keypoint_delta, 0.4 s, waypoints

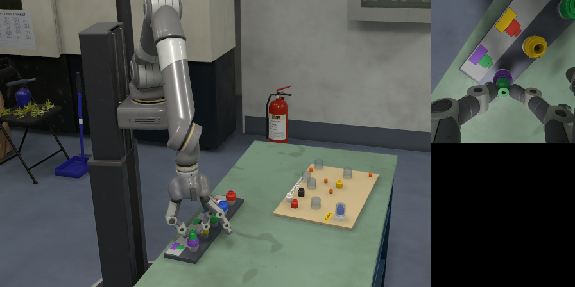R -91 818 1411, 3 100 0, 96 -3 27, 13, tips 0 -19 175, 30 95 176, 0 18 177, -30 95 176. Base. Camera 1718, -1 37 93, 100 3 0

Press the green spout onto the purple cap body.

R500499499496501501505500503t500498500i500500500m500502500r500500500 B500500500
